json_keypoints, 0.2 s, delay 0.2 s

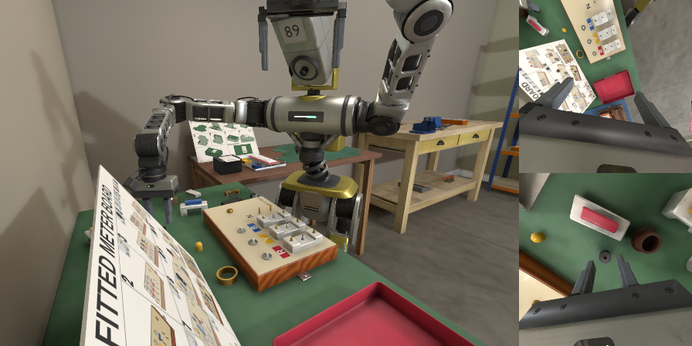R 486 -278 857, 0 0 -100, 50 -87 0, 38. L 449 111 1237, 0 1 -100, -42 91 1, 110. Base. Camera 895 288 1183, -82 -48 -29, -50 86 -2
{"right": {"points": [486.4, -278.0, 977.1, 471.9, -252.4, 857.2, 500.8, -302.9, 857.0]}, "left": {"points": [449.0, 110.1, 1357.5, 421.6, 169.8, 1237.9, 476.4, 51.9, 1237.1]}, "base": [0.0, 0.0, 0.000]}

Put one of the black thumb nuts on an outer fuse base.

{"right": {"points": [487.3, -276.7, 968.6, 472.9, -251.0, 848.7, 501.8, -301.5, 848.5]}}
